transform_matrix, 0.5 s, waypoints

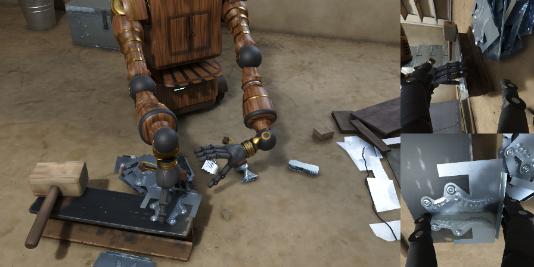R 724 -328 137, 1 -1 -100, -77 64 -1, 126, tips 0 -80 143, 23 74 147, 0 74 147, -23 74 147. L 652 -166 150, -5 -96 -26, 2 26 -97, 126, tips 0 75 145, 23 -74 146, 0 -74 146, -23 -74 146. Camera 1568 -595 1004, -75 33 -57, 42 91 -2
right matrix: -0.635 -0.772 0.006 0.724 -0.772 0.635 -0.006 -0.328 0.001 -0.009 -1.000 0.137; gripper: 0.126; thumb: 0.000 -0.080 0.143; index: 0.023 0.074 0.147; middle: 0.000 0.074 0.147; ring: -0.023 0.074 0.147
left matrix: -0.998 0.018 -0.055 0.652 0.058 0.259 -0.964 -0.166 -0.004 -0.966 -0.259 0.150; gripper: 0.126; thumb: 0.000 0.075 0.145; index: 0.023 -0.074 0.146; middle: 0.000 -0.074 0.146; ring: -0.023 -0.074 0.146

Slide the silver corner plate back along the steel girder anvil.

right matrix: -0.637 -0.771 0.000 0.723 -0.771 0.637 -0.002 -0.330 0.002 -0.001 -1.000 0.136; gripper: 0.119; thumb: 0.000 -0.069 0.147; index: 0.023 0.069 0.149; middle: 0.000 0.069 0.148; ring: -0.023 0.068 0.148
left matrix: -0.998 0.019 -0.059 0.652 0.062 0.259 -0.964 -0.169 -0.003 -0.966 -0.260 0.149; index: 0.023 -0.074 0.147
